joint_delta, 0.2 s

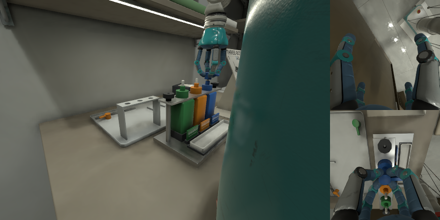R joints 44 138 -61 125 -59 65 62, 225 -536 182, 1 1 -100, -48 88 0, 15, tips 0 -13 121, 13 0 122, 0 15 121, -15 0 121. L joints 84 96 -58 114 -66 103 -48, 357 399 277, 0 0 -100, 0 -100 0, 126, tips 0 73 123, 73 0 123, 0 -73 123, -73 0 123. Torso joints 479. Base. Head -60 20. Camera 122 -79 222, 48 -81 -35, -86 -51 0

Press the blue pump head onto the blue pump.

R498498495500500497498485t500532472i457501451m501458454r543501454 L502498501499500503502500 B500500500
